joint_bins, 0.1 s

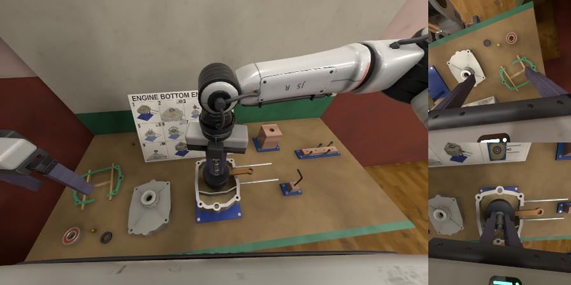R joints 100 17 -97 110 -82 83 -81, 355 -13 169, 0 0 -100, -11 -99 0, 18. L joints 110 93 -97 132 98 -100 34, 293 377 205, 0 0 -100, 10 99 0, 127. Torso joints 386. Base. Camera 146 -2 549, 63 -1 -77, -2 -100 0

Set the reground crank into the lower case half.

128 129 128 128 128 127 127 73 132 141 114 128 117 132 95 184 128 128 128 128
